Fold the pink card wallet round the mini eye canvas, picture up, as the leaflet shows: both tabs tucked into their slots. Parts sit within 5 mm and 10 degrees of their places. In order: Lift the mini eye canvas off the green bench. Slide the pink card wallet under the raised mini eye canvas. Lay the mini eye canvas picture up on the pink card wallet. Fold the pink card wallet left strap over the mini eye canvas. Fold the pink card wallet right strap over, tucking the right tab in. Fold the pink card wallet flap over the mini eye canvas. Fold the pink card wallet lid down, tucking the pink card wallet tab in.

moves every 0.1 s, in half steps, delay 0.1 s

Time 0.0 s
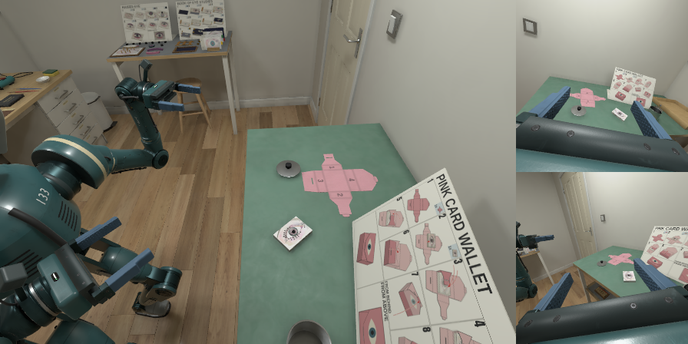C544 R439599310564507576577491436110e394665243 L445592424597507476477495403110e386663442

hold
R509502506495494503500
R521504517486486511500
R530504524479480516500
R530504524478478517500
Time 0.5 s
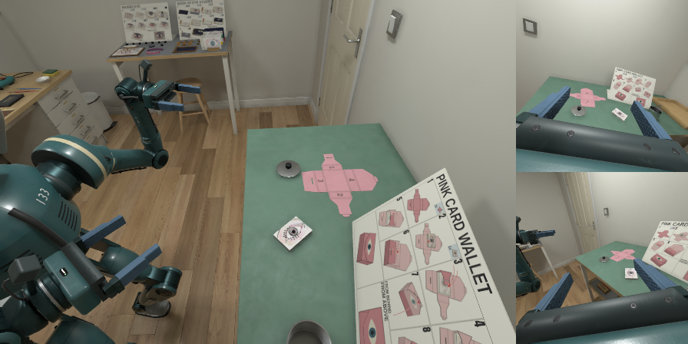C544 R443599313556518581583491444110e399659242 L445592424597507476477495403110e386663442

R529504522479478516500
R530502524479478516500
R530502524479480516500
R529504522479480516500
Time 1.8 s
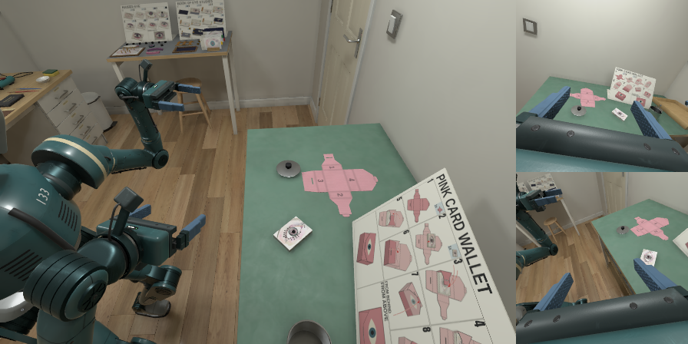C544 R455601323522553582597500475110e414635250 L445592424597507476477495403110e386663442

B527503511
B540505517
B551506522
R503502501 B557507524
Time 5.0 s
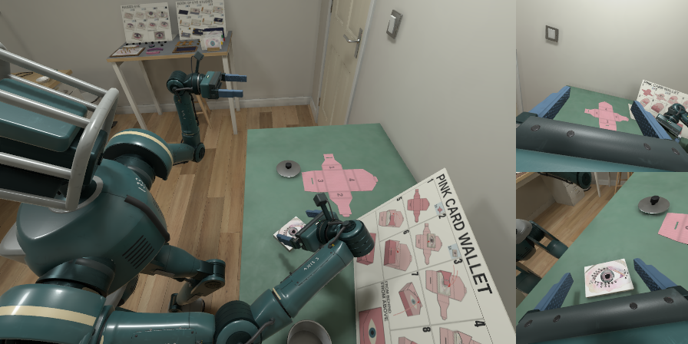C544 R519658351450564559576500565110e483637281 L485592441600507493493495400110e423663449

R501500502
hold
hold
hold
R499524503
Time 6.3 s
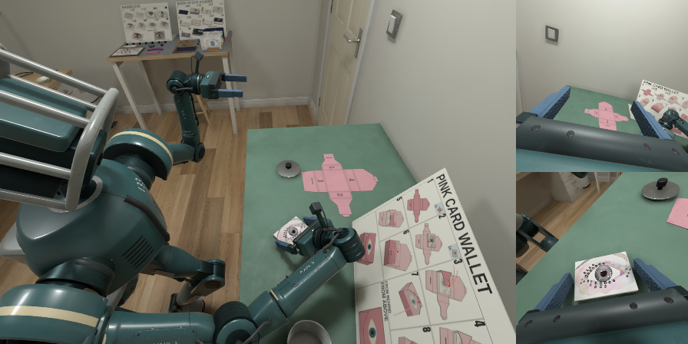C544 R518668353451564558576500565105e481642282 L485592441600507493493495400110e423663449

hold
hold
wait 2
R500464500
R500428500
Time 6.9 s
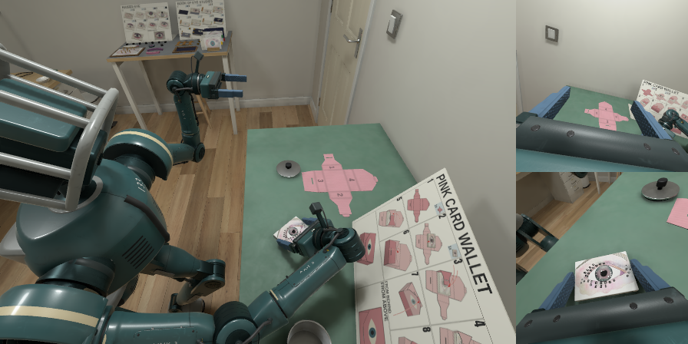C544 R518668353450564558576500565099e482641282 L485592441600507493493495400110e423663449

R500410500
R500420500
R500448500
R500482500
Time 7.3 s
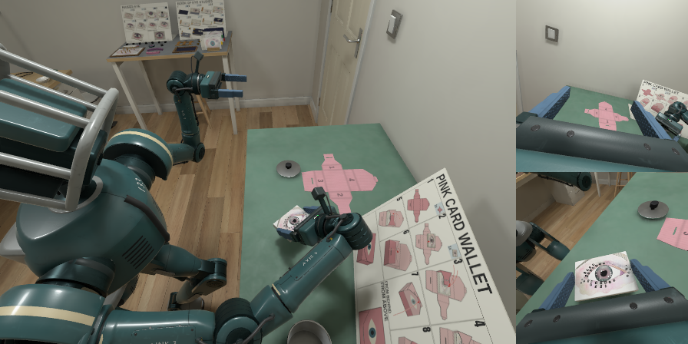C544 R518650353451564559576500565099e484633282 L485592441600507493493495400110e423663449

hold
hold
B499500499
B494502489
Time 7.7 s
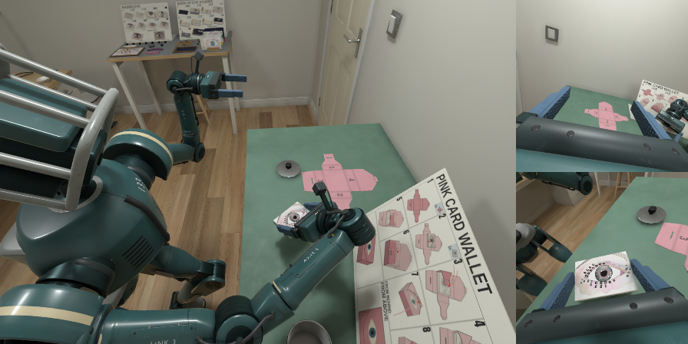C544 R518650353451564559576500565099e483633282 L485592441599507493493495400110e423663449

B486505472
B478508455
B473510445
B472511443
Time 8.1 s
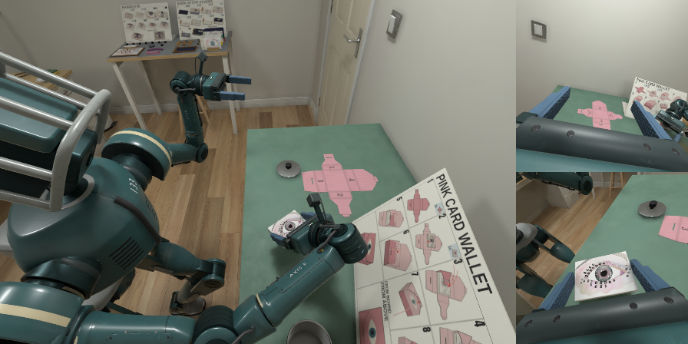C544 R511650342458564564583500555099e469633275 L489592433598507481482495402110e429663448

B476510452
B485506468
hold
hold
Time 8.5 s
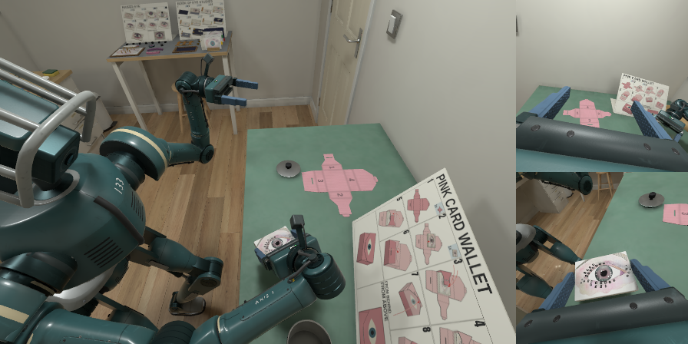C544 R504650333465564568589500546099e455633271 L492592426596507471472495404110e433663447

hold
hold
hold
hold
R497498495500516500500 L526526493504504507465
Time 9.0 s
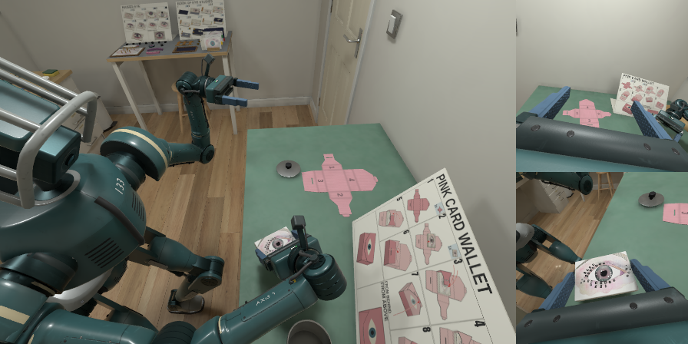C544 R505650333464564568588500547099e456633271 L492592426596507472472495404110e433663447

R495496489500532500500 L551550484508510512500
R496498486500540500500 L562560479509512513500
R495496489501538502500 L559560481509512513500
R494496487501538502500 L560562483510512515500
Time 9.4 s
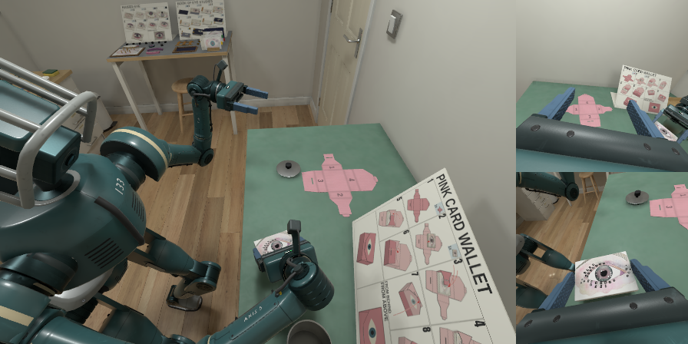C544 R504649331481565574597500525099e451642259 L502602423593516466466497406085e432666446

R495496484500538500500 L562562481511512514500
R495496484500538500500 L560560483511510514500
R496496486500538500500 L558558484509510513500
R496496486500538500500 L557558482509510513500
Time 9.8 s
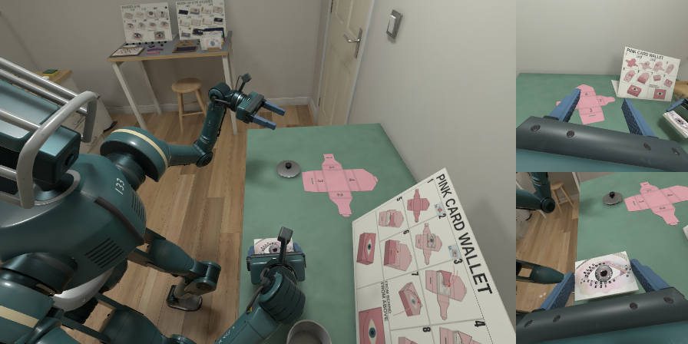C544 R503648328503564576600500497099e444648249 L515615419587529460458501409075e432665446

R495496484500538500500 L557558482509512513500
R495496482500538500500e473520472 L560560483510512515500
R496498483501538502500 L557558482510510515500
R495496482501538502500 L560560483511510514500e533484495
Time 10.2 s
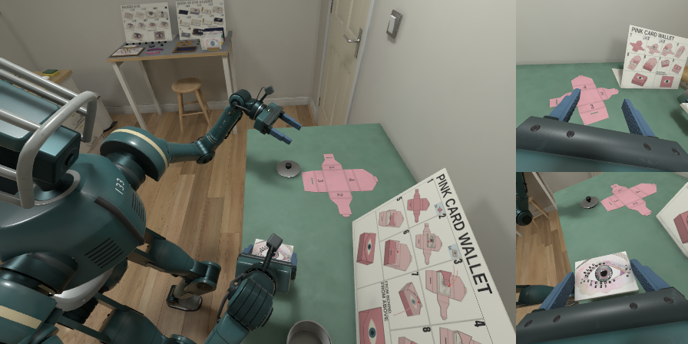C544 R502647324524564573595500469099e439652243 L528628415579541455450501413075e436661447

R495496482500538500500 L558556484510512512500
R495496482500540500500 L559558481509512513500
R495496482500538500500 L557558482509512513500
R494496480500538500500 L557558482509512513500
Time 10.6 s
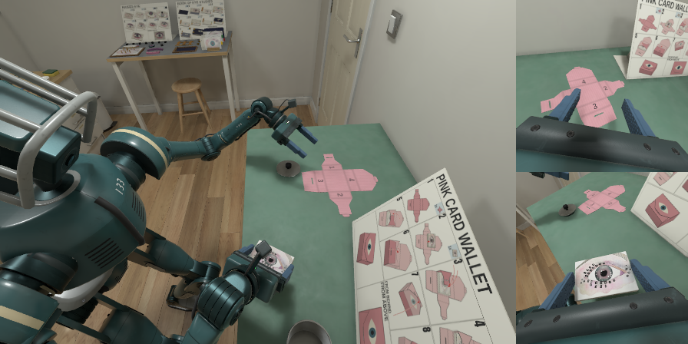C544 R501646320544564563582500443099e435653239 L541641412570552452443502418075e444658445

R493498478500538500500 L557558482509512513500
R494498480500538500500 L557558482509510513500
R493496481500538500500 L557556482509510513500
R491496479501538502500 L557556482510510515500
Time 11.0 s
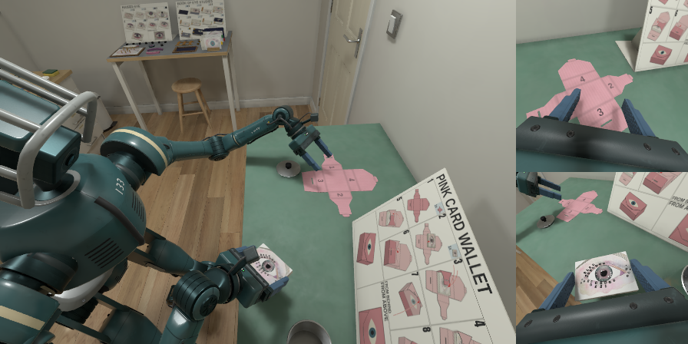C544 R500646316560564548562500422099e434654238 L553654408560562450436501423075e455654438

R493496481501536502500 L552552485509510513500
R497498488500522500500 L534534490507506507500
R500500496498508501500 L514512496
R499500498498502501500 L502500499500500500500
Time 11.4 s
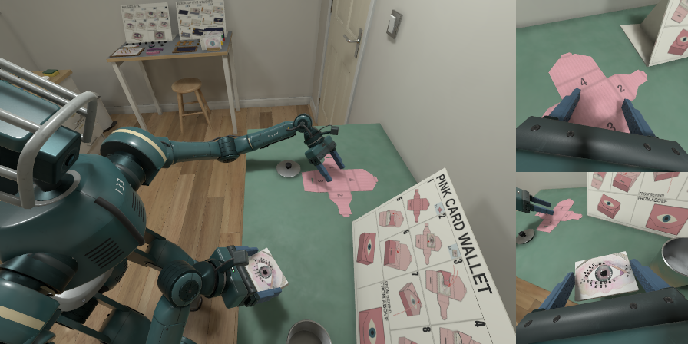C544 R498645312569564535545500411099e435654239 L563663406552570450431500427075e463650432

hold
L500500500
hold
hold
L498514501
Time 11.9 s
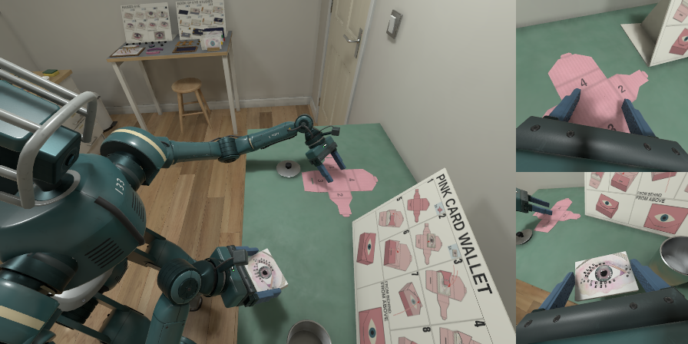C544 R498645312568564534545500411099e435654239 L563663406552569450431500428075e463650432

L497530502e492516495
L497534502502500499500e490520495
L497532502
L497522499
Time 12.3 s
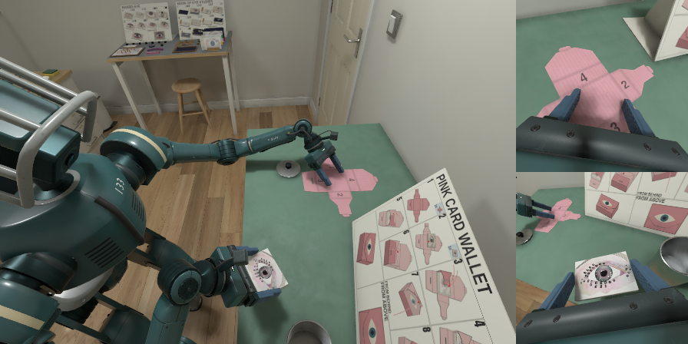C544 R498645312568564534545500411099e435654239 L562669406553569451431501427075e461653431

L500510500
hold
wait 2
L496514493501502502500
L492516484501504502500
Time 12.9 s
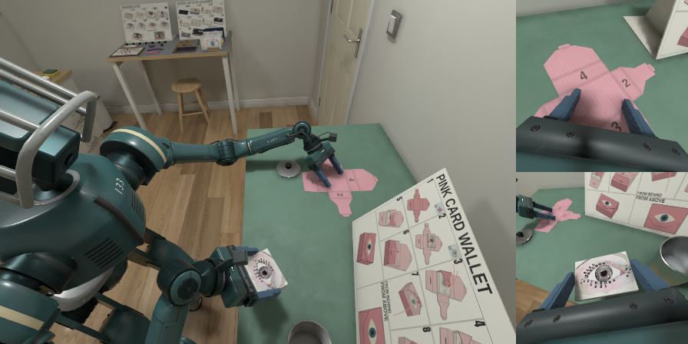C544 R498645312568564534545500411099e435654239 L562669406553569450431500428075e461654431

L487516473501506502500
L483516463502506503500
L477516453502508503500
L471516447502510503500
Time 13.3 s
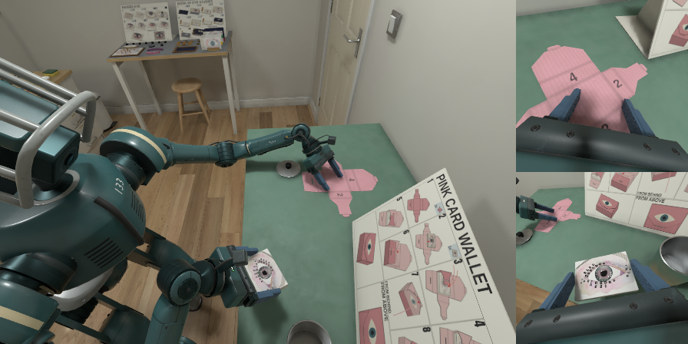C544 R498645312568564534545500411099e435654239 L558669398551568447428500431075e460656431

L459516448502514503500
L450516452502516503500
L440514463500516504500
L430516469500518504500e468524513
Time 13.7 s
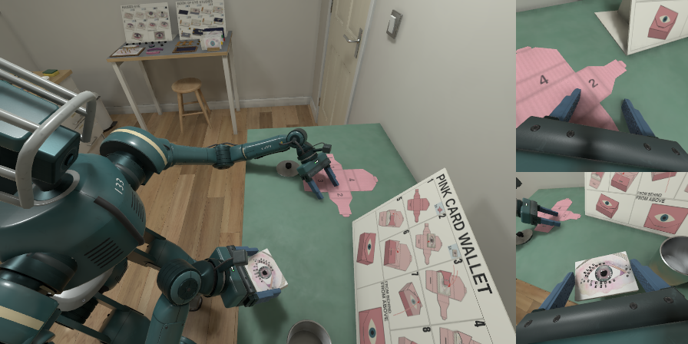C544 R498645313568564534545500411099e435654239 L551669390547568444422502437074e455660433

L422514474500522504500
L419514478502524506500
L418514472502522506500
L419514459503522505500
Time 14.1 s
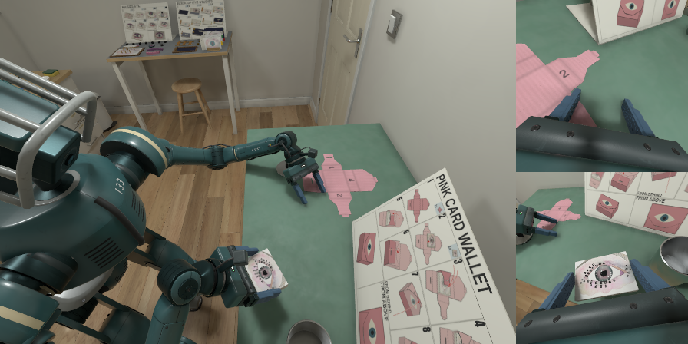C544 R498645312568564534545500411099e435654239 L536670385539568438415502448074e447663437

L425514443503520505500
L431514430500516504500
L436514420e485526484
L445514419e490528478
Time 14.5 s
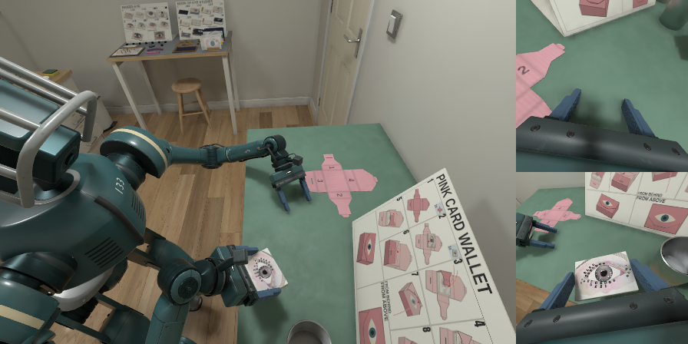C544 R498645313568564534545500411099e435654239 L522670375532569435410501457074e443666438

L451514420501500502500e493526478
L456512421500496500500e495524474
L459512422500494500500
L461512425500492500500
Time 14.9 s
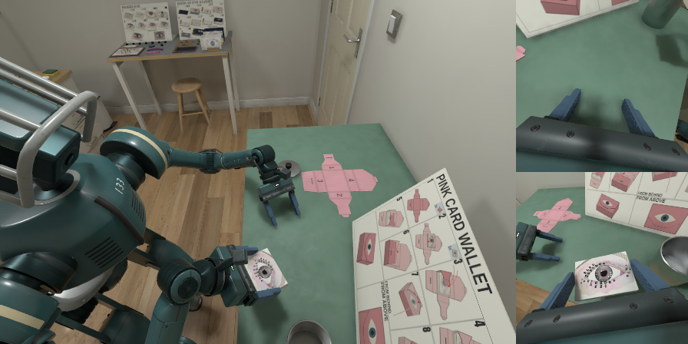C544 R498645313568564534545500411099e435654239 L512670360531569435410501457074e443670434

L463512428500492500500
L465512432500492500500
L503500501500500500500
hold
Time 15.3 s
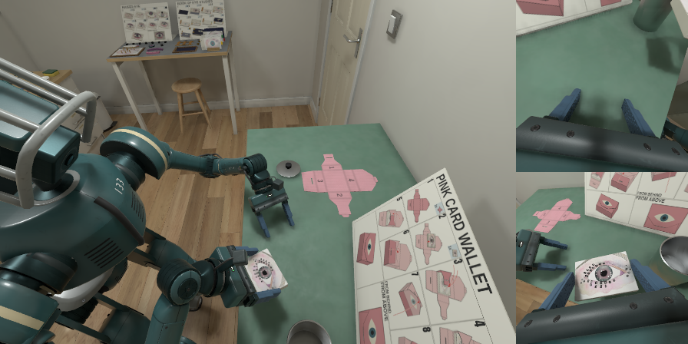C544 R498645312568564534545500411099e435654239 L508670354532569435410500456075e443671432

hold
hold
hold
L509478513501490502535
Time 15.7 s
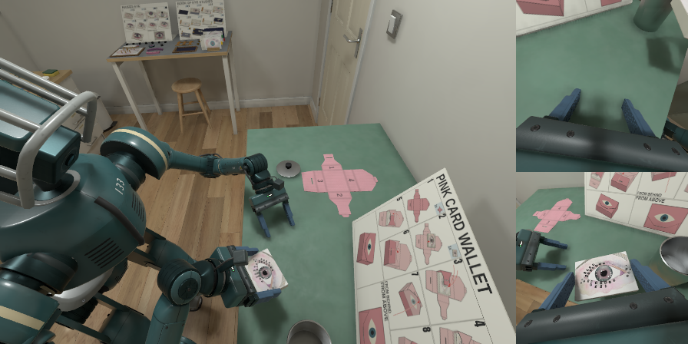C544 R498645312568564534545500411099e435654239 L509670354532570436410500456075e443671432

L518458529503482505500
L528466544507474507500
L534488552507468510500
L537498557507466510500
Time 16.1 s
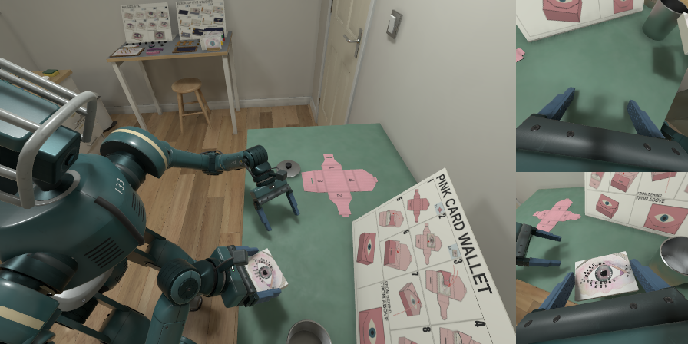C544 R498645312568564534545500411099e435654239 L513664361538573443418498443104e447667434

L535500558507466510500
L535500558507466510500e509490503
L535502558508466512500
L534502557508466512500
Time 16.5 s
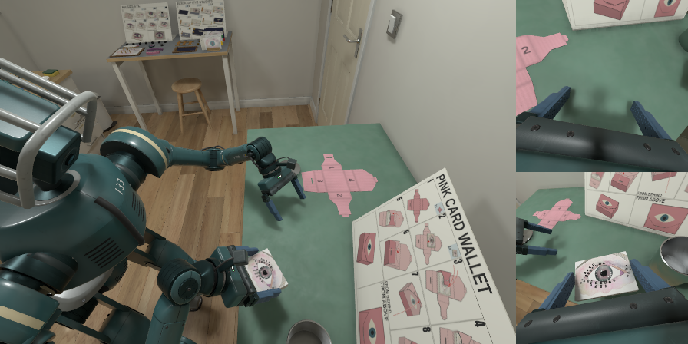C544 R498645312568564534545500411099e435654239 L520664374545578457435495424110e449664436

L534502557507466510500
L534500557507466510500
L532502558507466510500
L532500558509466511500
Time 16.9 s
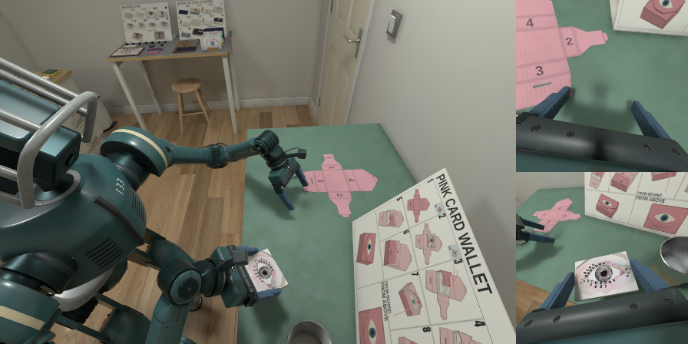C544 R498645312568564534545500411099e435654239 L528664386547584473457495410110e452660436

L532502558509466511500
L532500558507466510500e520486490
L530500557507468510500e518478498
L530500554507468510500e520464509
